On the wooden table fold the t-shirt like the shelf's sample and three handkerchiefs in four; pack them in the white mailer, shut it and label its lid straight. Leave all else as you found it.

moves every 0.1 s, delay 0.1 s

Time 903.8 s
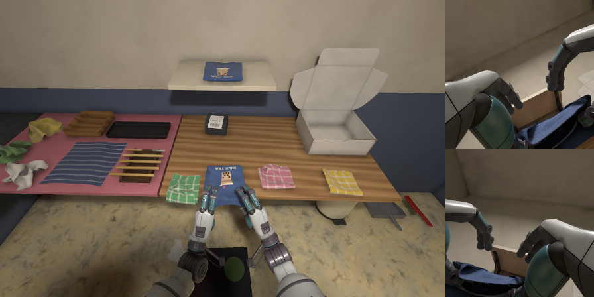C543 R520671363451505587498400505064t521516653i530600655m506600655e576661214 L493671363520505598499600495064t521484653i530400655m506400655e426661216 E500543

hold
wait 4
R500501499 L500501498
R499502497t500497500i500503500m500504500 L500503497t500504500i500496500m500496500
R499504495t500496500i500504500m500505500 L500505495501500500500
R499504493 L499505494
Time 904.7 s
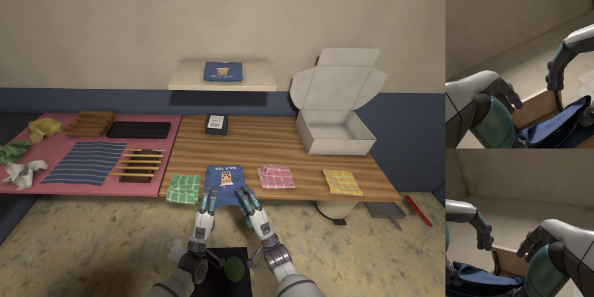C543 R519672362451505587498400504069t521514653i530603655m506603655e576661213 L493672362520505598499600495069t521487653i530397655m506397655e426661216 E500543

R500505494 L499506493
R500506494 L500507494
R500507496 L500508496
R499508497 L500508497
R499509498 L500508498
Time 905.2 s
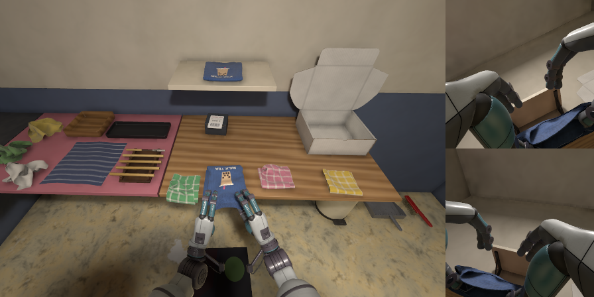C543 R519675359451505587498400504072t521512653i530604655m506604655e575661211 L493676359520504598499600496071t521488653i530397655m506396655e426661215 E500543

R500510498 L501509498
R500509499 L501509499
R500508500 L500509500
R500509501 L500509501
R500509501 L500509502
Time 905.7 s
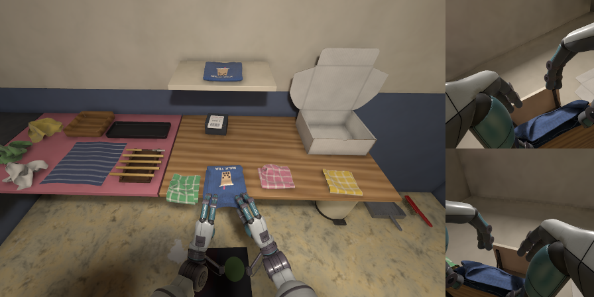C543 R519679358451505587498400504072t521512653i530604655m506605655e574661212 L493680359520504598499600496071t521488653i530397655m506396655e427661215 E500543

R500509502 L500509502
R500508503 L500509503
R500505505 L500505505
R500503507 L500503507
R500501509 L500500508
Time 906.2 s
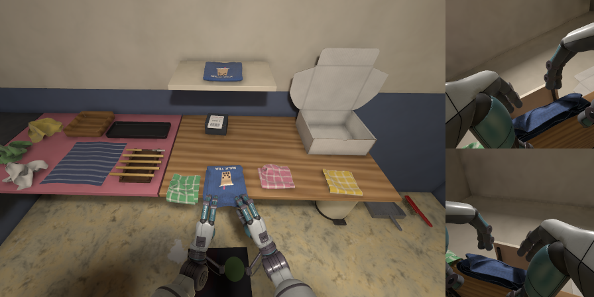C543 R519683361451505587498400504072t521512653i530604655m506605655e573662216 L493684361520504598499600496071t521488653i530396655m506396655e428661219 E500543

R500500509 L500500509
R501500509 L499500509
R501499509 L500500509
R500497508 L500498508
R500496507 L500495508
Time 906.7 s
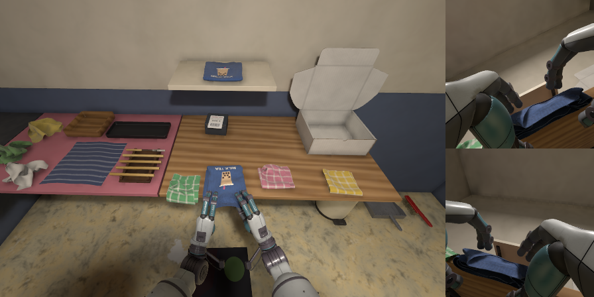C543 R519683365451505587498400504072t521512653i530604655m506605655e573662220 L493683366520504598499600496071t521488653i530396655m506396655e429662223 E500543

R500495507 L500494507
R500494507 L500494506
R500493504 L500494504
R500493501 L500493501
R500493497 L500493497
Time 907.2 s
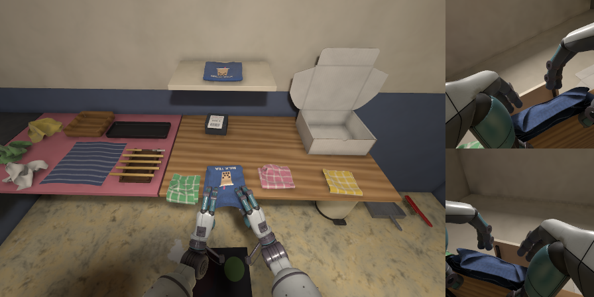C543 R519680368451505587498400505072t521512653i530604655m506605655e573662221 L493680368520504598499600496071t521488653i530396655m506396655e429661224 E500543

R500493494 L500493494
R500494494 L500493494
R500493495 L500493495
R500492497 L500492497e493498498
R500491498 L500491499e493498498
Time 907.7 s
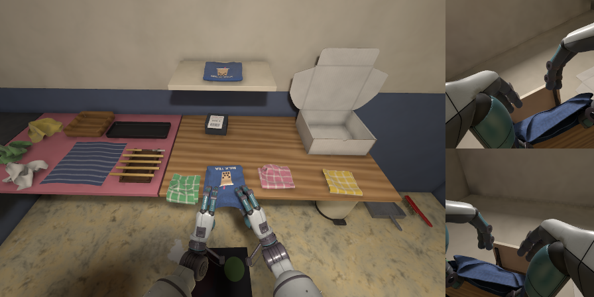C543 R519676365451505587498400505072t521512653i530604655m506605655e574662218 L493677366520505598499600496071t521488653i530396655m506396655e428661221 E500543

R500490500 L500491500e496499498
R500492500 L500492499e499500496
R500490500 L500491499e498500497
R500491499 L500490500e498500497
R500493500 L500493500e499500498
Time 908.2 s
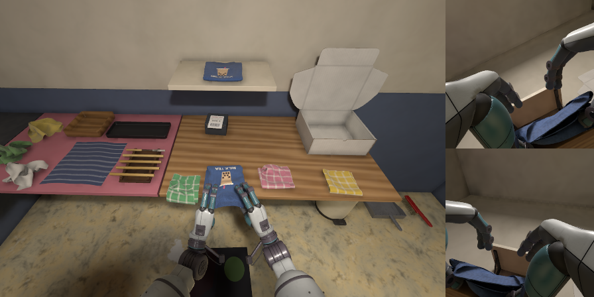C543 R519671365451505587498400505072t521512653i530604655m506605655e575661216 L493672365520505598499600496071t521488653i530396655m506396655e426661219 E500543

R500495500 L500495500e499499499
L500497500e500499499
hold
R500500500
hold
hold
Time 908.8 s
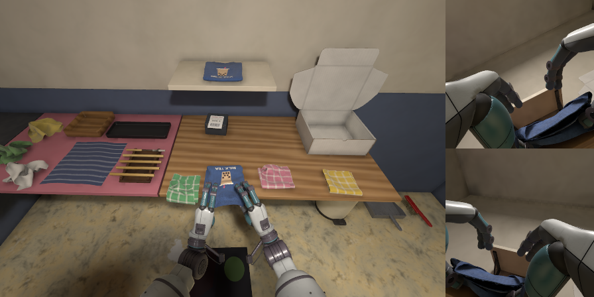C543 R519670365451505587498400504072t521512653i530604655m506605655e576661216 L493671366520504598499600496071t521488653i530396655m506396655e426661219 E500543

hold
R500501498 L500501500500501500500t500495500i499503500m500504500
R500503496 L500502500499501500500t500493500i499505500m500505500
R500504495 L500503500m500505500
R500503495 L500503500t500495500i500505500m500505500
R499503495 L500503500t500496500i500505500m500505500
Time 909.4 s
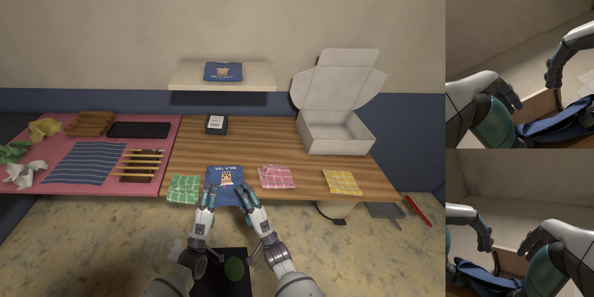C543 R519671364451505587498400504072t521512653i530604655m506605655e576661215 L493672366521505598499600495061t521482653i529401655m506401655e425661219 E500543

R499504495 L500503500i500505500m500505500
R499504496 L500504500t500497500i500505500m500505500
R500505496 L500504500t500496500i500505500m500505500
R500505497 L500504500i500506500m500505500
R500506497 L500503500t500496500i500506500m500505500
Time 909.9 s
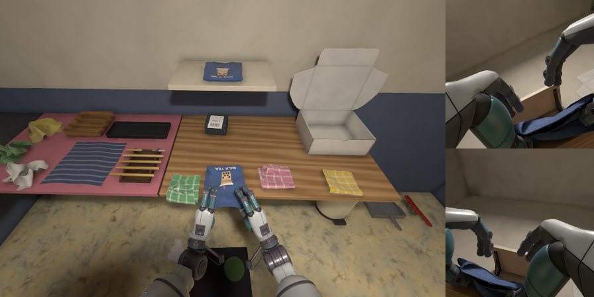C543 R519673361451505587498400504072t521512653i530604655m506605655e575661213 L493674366521505598499600495047t521477653i529409655m506409655e426661220 E500543

R500506498501500500500 L500503500t500496500i500506500m500505500
R500506498 L500503500t500496500i500506500m500505500
R500505498 L500503500t500496500i500506500m500505500
R500505498 L500503500t500496500i500506500m500505500
R500506499 L500504500t500496500i500506500m500505500
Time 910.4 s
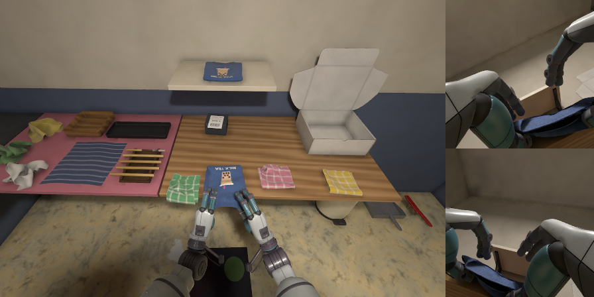C543 R519676360451504587498400504072t521512653i530604655m506605655e575661213 L493675366521505598499600495034t521472653i529419655m506417655e426661220 E500543

R500506500 L500504500t500495500i500506500m500505500
R500506501 L500503500t500495500i500506500m500505500
R500506501 L500503500t500495500i500506500m500505500
R500505502 L500503500t500495500i500506500m500505500
R500505502 L501503500t500495500i500506500m500506500
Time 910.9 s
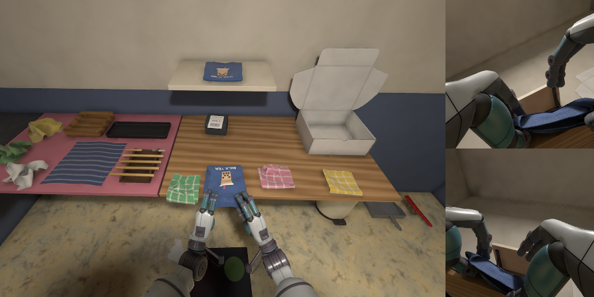C543 R519679361451504587498400504072t521512653i530604655m506605655e574661215 L493677366521505598499600495019t522465653i529428655m506425655e426661221 E500543

R500504503 L501503500t500495500i500506500m500506500
R500504503 L500503500t500495500i500507500m500506500
R500503504 L499503500t500494500i500507500m500506500
R500502505 L500503500t500494500i500507499m500506500
R500500506 Lt500493499m500506499
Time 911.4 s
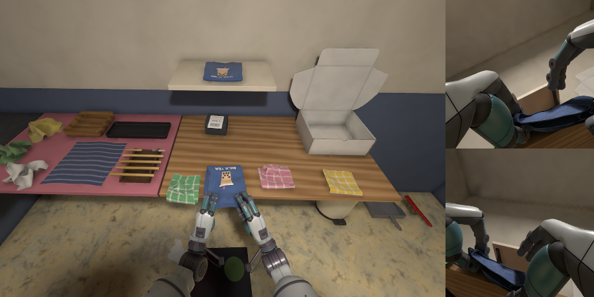C543 R519681362451504587498400503072t521512653i530604655m506605655e573662217 L493678366521505598499600495007t522461654i529435656m506432656e427661221 E500543

R500500506 Lt500496499m500507499
R500499506 L500499499t500491498i500507498m500503498
R500499506 L500499498t501486496i500511496m500504497
R500497506 L500499498t501480495i499514495m500505497
R500497505 L500499498t501480494i499513495
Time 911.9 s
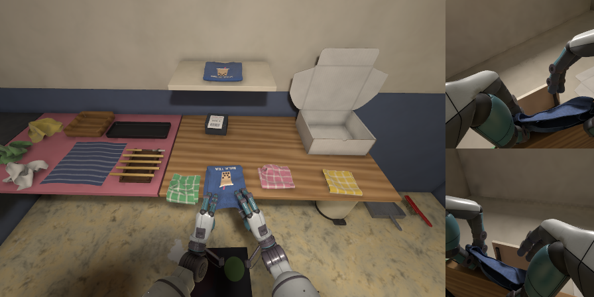C543 R519680366451504587498400504072t521512653i530604655m506605655e573662220 L493678365521505598499600495005t522461654i530437655m505435655e427661220 E500543

R500496503 L500498497
R500496502 L500498497
R500495500 L500498497
R501495499 L499498498
R501497499
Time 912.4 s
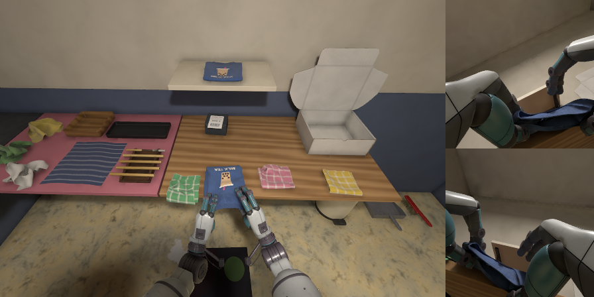C543 R519678366451504587498400504072t521512653i530604655m506605655e574662220 L493677364521505598499600495004t522460654i530436655m505435655e426661219 E500543

R500498500 L500499500
hold
hold
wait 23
R499502499 L500499499
R498504498 L500498499
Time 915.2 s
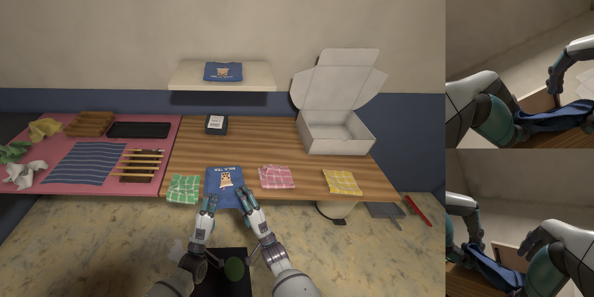C543 R519678366451504587498400504072t521512653i530604655m506605655e573662220 L493677364521505598499600495004t522460654i530436655m505435655e426661219 E500543

R496505496499500500500 L500497499
R495505496499499500500 L500495499
R493504497500497500500 L500495498
R492502499500496500500 L500495498
R491500500500495500500 L500495498
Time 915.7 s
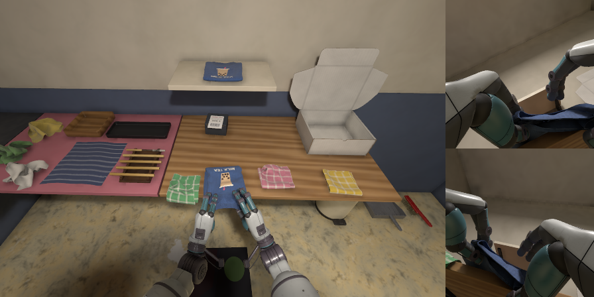C543 R516680365449505586498400504072t521512653i530604655m506605655e574662220 L493675363521505598499600495004t522460654i530436655m505435655e426661217 E500543

R490500500500495500500 L500495498
R491500500500495500500 L500495498
R490499501500495500500 L500495498501500500500
R491497503500495500500e502500507 L500495498
R493496504500496500500e502500507 L500495499
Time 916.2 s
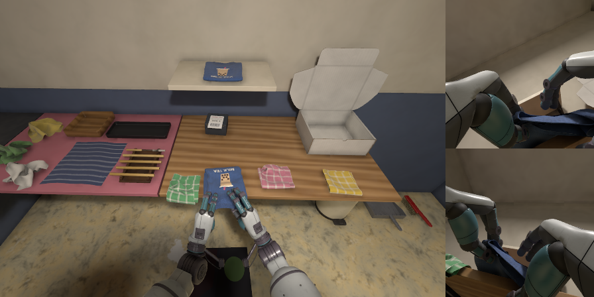C543 R510679365441505581497400504072t521512653i530604655m506605655e575661224 L493672362521505598499600496004t522460654i530436655m505435655e425661216 E500543

R494496503500496500500e503499506 L499496499
R496495502500497500500 L499496499
R498498501
hold
hold
hold
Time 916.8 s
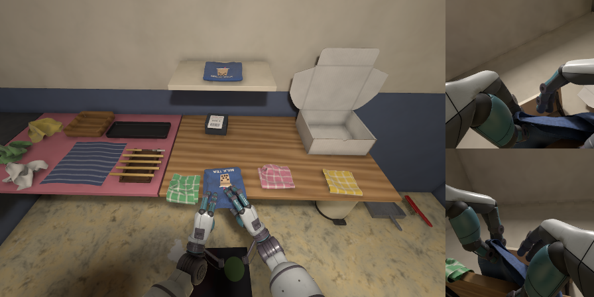C543 R508678366438505578497400504072t521512653i530604655m506605655e576661226 L493670361521505598499600496004t522460654i530436655m505435655e425661215 E500543

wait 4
R499498500
R499496500
R499494500
R499493500
R499492499
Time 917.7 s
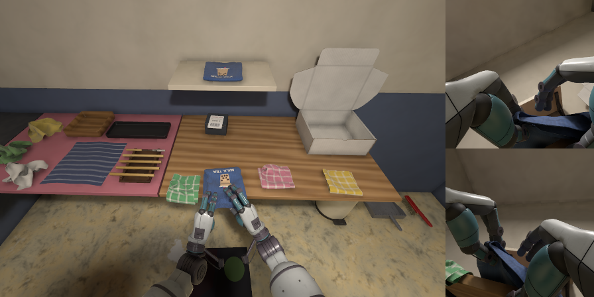C543 R508676366438505578497400504072t521512653i530604655m506605655e576661226 L493670361521505598499600496004t522460654i530436655m505435655e425661215 E500543

R500492499
R501491500
R501492500
R502492500
R504494500500501500500
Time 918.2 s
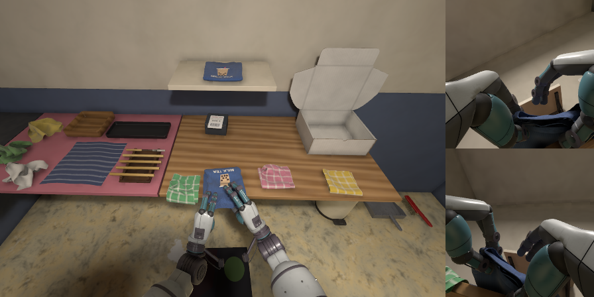C543 R508671366438505578497400504072t521512653i530604655m506605655e578661224 L493670361521505598499600496004t522460654i530436655m505435655e425661215 E500543

R506496500500502500500
R507498499500504500500
R507498499500504500500
R508498499500504500500
R508498500500504500500
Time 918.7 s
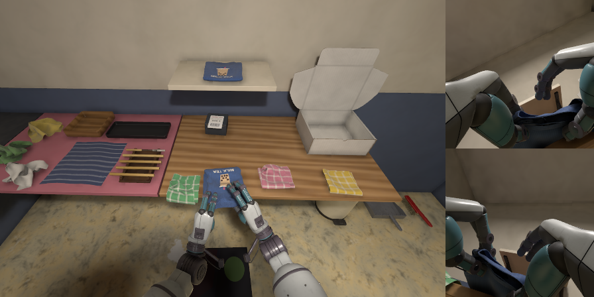C543 R512670366443505582497400504072t521512653i530604655m506605655e578661221 L493670361521505598499600496004t522460654i530436655m505435655e425661215 E500543

R507499500500504500500
R507499500500504500500
R508499499500504500500
R509499499500504500500
R508499500501503500500
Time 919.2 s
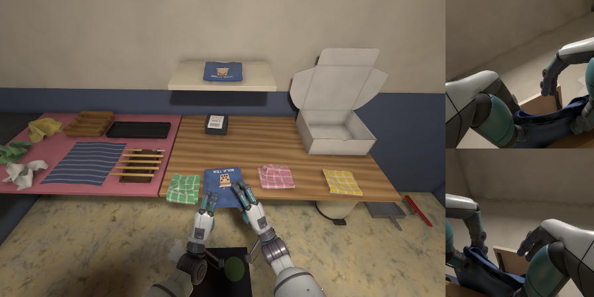C543 R517669365449505586497400505072t521512653i530604655m506605655e576661217 L493670361521505598499600496004t522460654i530436655m505435655e425661215 E500543

R506500500501503500500
R504500500500502500500
R502500499
R501499500
hold
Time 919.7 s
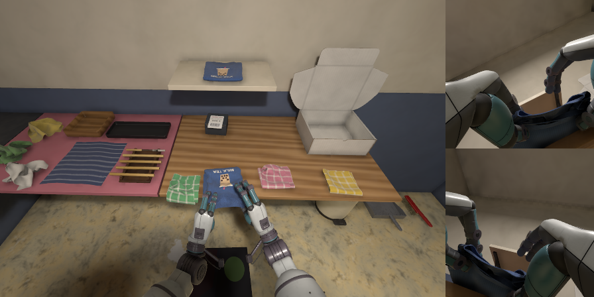C543 R519669365451505587497400504072t521512653i530604655m506605655e575661216 L493670361521505598499600496004t522460654i530436655m505435655e425661215 E500543

hold
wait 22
R500501500500501500500t500504500i500497500m500497500
R500502500t500507500i500495500m500495500
R500503500i500495500m500495500
R500503500t500505500i500495500m500495500
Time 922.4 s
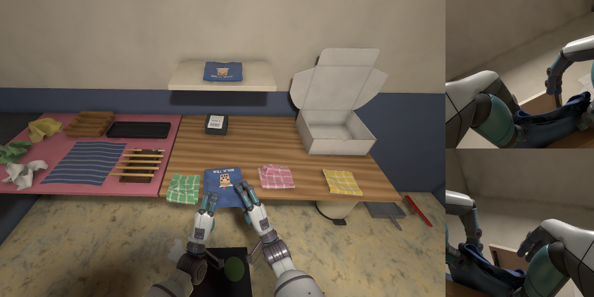C543 R519670366452505587497400504063t521517653i530600655m506600655e574661216 L493670361521505598499600496004t522460654i530436655m505435655e425661215 E500543

R500503500t500504500i500495500m500495500
R500503500i500495500m500495500
R500503500t500503500i500495500m500494500
R500503500t500503500i500495500m500494500
R500503500t500504500i500495500m500494500
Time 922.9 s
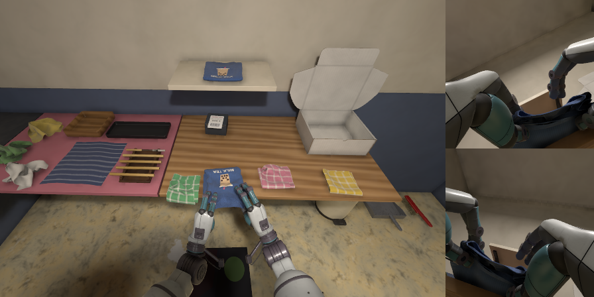C543 R519671366452505587498400504051t521521653i530593655m506592655e574661216 L493670361521505598499600496004t522460654i530436655m505435655e425661215 E500543

R500503500t500504500i500495500m500494500
R500503500t500504500i500495500m500494500
R500503500t500504500i500495500m500494500
R500503500t500504500i500495500m500494500
R500503499t500504500i500495500m500494500
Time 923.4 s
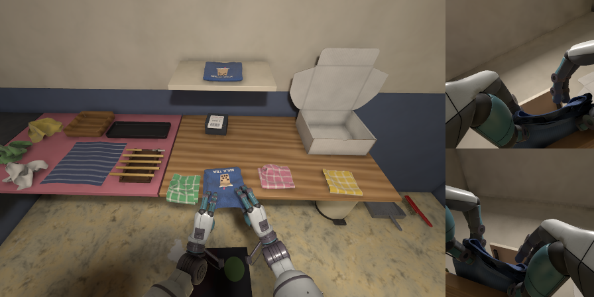C543 R519673366452505587498400504037t521527653i530585655m506583655e574662217 L493670361521505598499600496004t522460654i530436655m505435655e425661215 E500543

R500503499t500504500i500495500m500494500
R500504500t500505500i500495500m500494500
R500503500t500505500i500495500m500494500
R500503500t500505500i500495500m500494500
R500503500t500505500i500495500m500494500
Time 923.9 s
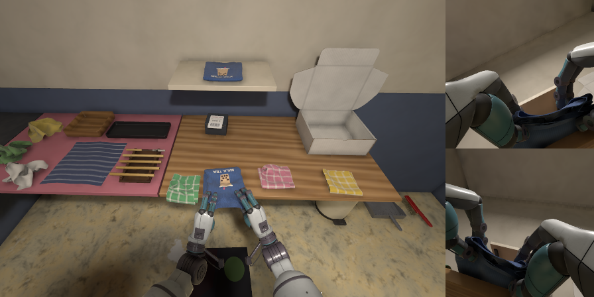C543 R519675365452505587498400504023t522533653i530578655m506574655e573662217 L493670361521505598499600496004t522460654i530436655m505435655e425661215 E500543

R500503500t500505500i500495500m500494500
R500503500t500505500i500495500m500494500
R500503500t499505500i500495500m500494500
Rt499505500i500494500m500494499
R500502500t500506500i500494500m500494499
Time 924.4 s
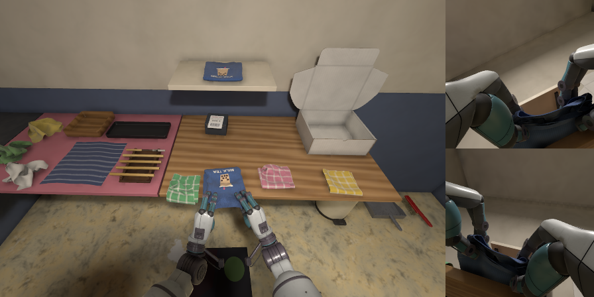C543 R519676365452505587498400504008t521539654i530570655m506566655e573662217 L493670361521505598499600496004t522460654i530436655m505435655e425661215 E500543

Rt500506500i500494500
Rt500508499i500493499m500496499
Rt500503499i500492499m500496499
Rt501511497i500494498m500495498
Rt502517495i499491496m501493497
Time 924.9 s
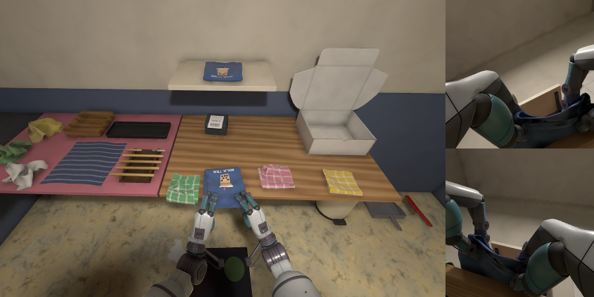C543 R519676365452505587498400504005t521539654i530565655m505563656e573662217 L493670361521505598499600496004t522460654i530436655m505435655e425661215 E500543

Rt502522494i499490496m501493497
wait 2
Rm501492496
Ri500489496
R500497501499500500500 L500498502499500500500
R500491501497500500500 L500494504497502500500
